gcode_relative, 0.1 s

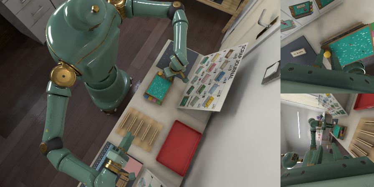R 523 -316 223, -3 98 -21, 39 -19 -90, 30. L 551 99 85, 0 0 -100, -65 -76 0, 23. Base. Camera 577 -313 920, -16 27 -95, 87 50 0

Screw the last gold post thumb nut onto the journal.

T2 G91 G1 X-0.2 Y-0.3 Z-3.7 A0.0 B0.0 C0.0 S15.2
